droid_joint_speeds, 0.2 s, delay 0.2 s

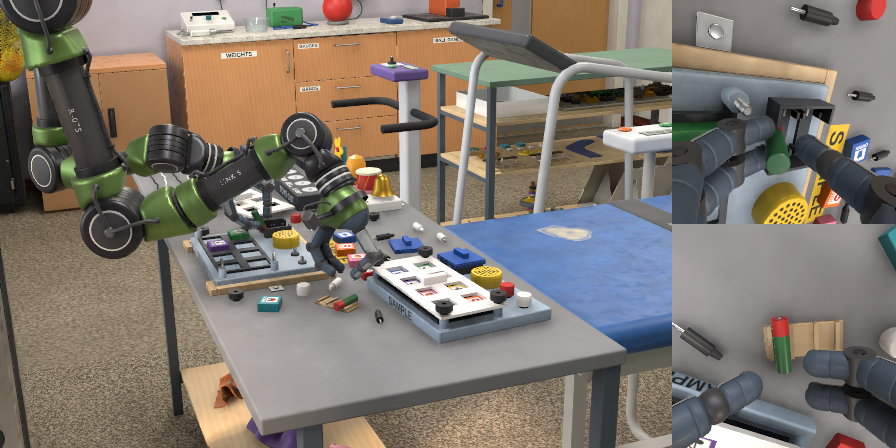R joints 17 5 114 -25 -86 -145, 490 -392 855, 0 0 -100, -54 84 0, 24, tips 0 -22 130, 12 20 130, -12 20 131. L joints -55 -9 118 -60 -72 -119, 434 -20 859, 50 5 -87, 86 10 50, 14, tips 0 16 145, 12 -15 146, -12 -15 147. Torso joints 577. Base. Camera 69 -1721 1387, 28 91 -30, 95 -30 -3

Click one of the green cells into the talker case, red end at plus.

[0.00, 0.00, 0.00, 0.00, 0.00, 0.00, 0.80, 0.000, 0.000, 0.000, 0.000, 0.000, 0.000, 0.000, 0.000, 0.000, 0.09, 0.03, 0.06, 0.26, -0.02, -0.18, 0.95, 0.000, -0.017, 0.003, 0.000, 0.014, 0.004, 0.000, 0.026, 0.000, 0.000, 0.000, 0.000, 0.00]
